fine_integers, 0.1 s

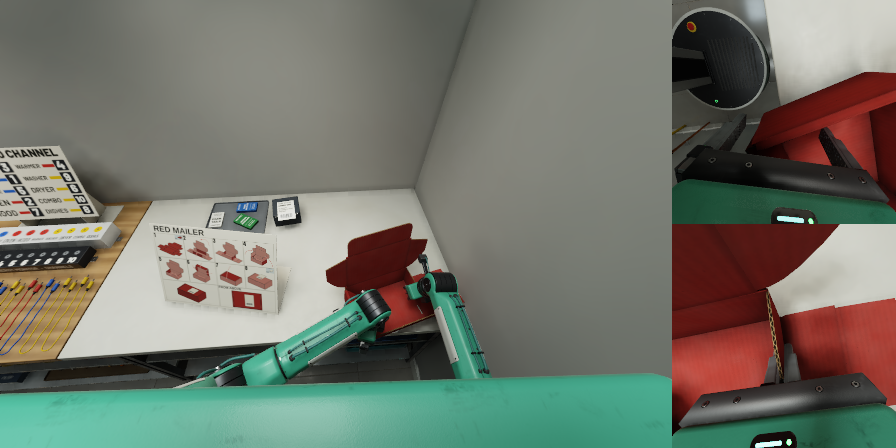R 514 -290 17, 36 10 -93, 28 -96 0, 3. L 369 -106 37, 3 -1 -100, 96 -26 3, 108. Base. Head -2 49. Camera 126 -3 852, 65 -2 -76, -3 -100 0
51399,-29040,1733,-30058,-4360,-5790,253,36934,-10570,3707,24799,18903,214,10788,0,0,0,-271,8602

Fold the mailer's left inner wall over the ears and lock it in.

51255,-28955,166,-30086,-4431,-5565,0,37592,-9335,2981,26312,17033,311,10379,0,-17,-2,-247,8605
